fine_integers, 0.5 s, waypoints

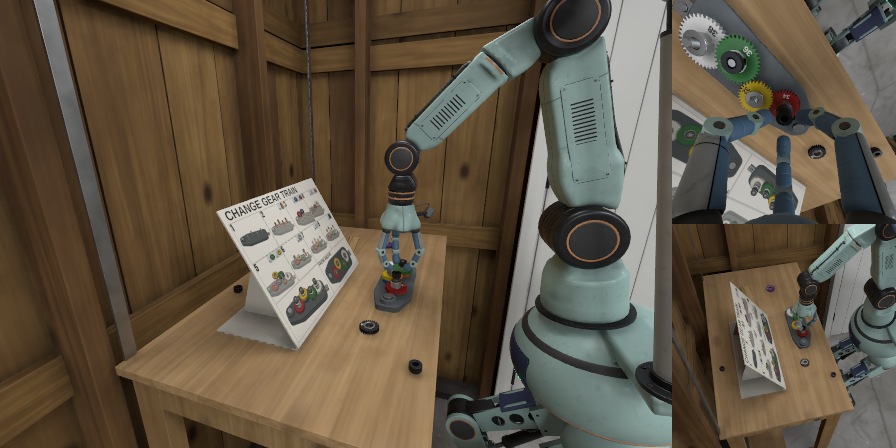R 315 11 92, 1 0 -100, -31 95 0, 32, tips 0 -24 146, 21 12 147, -21 12 146. Base. Camera 215 718 404, 33 -90 -29, -94 -34 -2
31486,1088,9228,-4917,30963,6,3208,0,-2430,14640,2058,1190,14661,-2107,1158,14641,0,0,0

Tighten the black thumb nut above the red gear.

31450,1299,6894,-4906,30976,7,3191,0,-2421,14641,2055,1180,14654,-2092,1158,14646,-1,-3,-1
